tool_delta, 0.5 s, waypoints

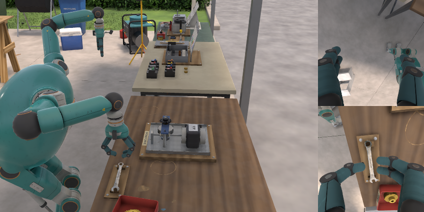R -155 741 1079, 4 100 0, 99 -4 -10, 22, tips 0 -20 129, 12 19 131, -12 19 131. L -364 591 2012, 0 100 0, 23 0 -97, 126, tips 0 75 145, 12 -74 147, -12 -74 147. Base. Camera 829, 0 44 90, 100 0 0

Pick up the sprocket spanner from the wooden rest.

R493496573501500494501t500499501i500500500m500500500 L500500500 B500500500
